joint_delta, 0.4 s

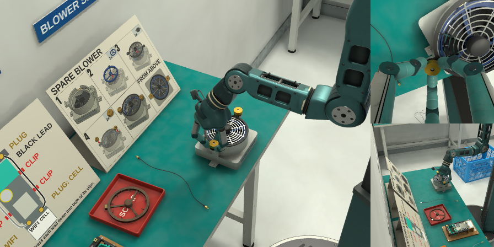R joints -29 -7 103 20 -61 148, 343 181 89, 0 0 -100, -55 -83 0, 20, tips 0 -18 152, 16 9 152, -16 9 152. Torso joints 837. Camera -399 712 1076, 61 -37 -70, -57 -82 -7

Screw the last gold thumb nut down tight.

R463490511378543698485t500511495i484491492m516491492
